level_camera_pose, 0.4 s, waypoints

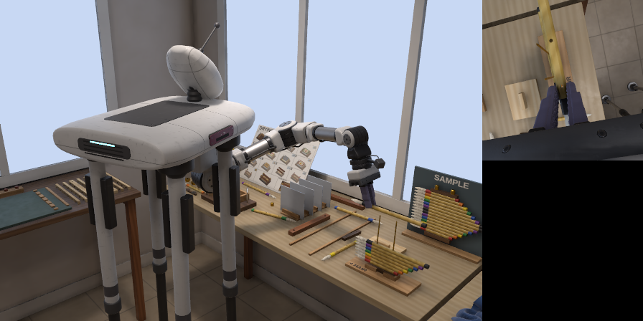R 419 623 1335, 23 94 -26, -75 0 -66, 13. Base. Camera 1665, 0 33 94, 100 1 0
R605656584523594474425500434013 B500500500

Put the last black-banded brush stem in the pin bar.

R605658584523594474425500434000
